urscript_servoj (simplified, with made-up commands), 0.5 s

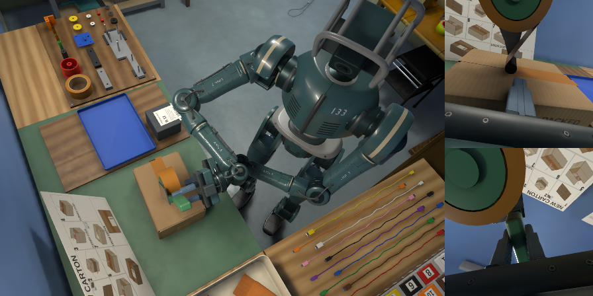R joints 67 30 -91 106 -22 -104 -120, 573 -177 294, 89 -45 1, 37 71 -60, 22. L joints 30 -8 -81 71 -57 -46 91, 450 -233 116, 84 -53 -11, -53 -85 0, 0. Torso joints 469. Base. Camera 840 64 1268, -44 -22 -87, -60 80 11
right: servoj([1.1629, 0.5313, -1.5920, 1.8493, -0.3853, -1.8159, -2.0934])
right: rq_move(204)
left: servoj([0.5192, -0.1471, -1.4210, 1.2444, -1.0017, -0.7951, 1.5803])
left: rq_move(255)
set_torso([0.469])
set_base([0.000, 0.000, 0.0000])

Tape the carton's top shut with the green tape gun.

right: servoj([1.1824, 0.3038, -1.5816, 1.5967, -0.3555, -1.7810, -2.0674])
right: rq_move(255)
left: servoj([0.5186, -0.1452, -1.4184, 1.2312, -0.9666, -0.7896, 1.5593])
set_base([0.000, 0.000, 0.0004])
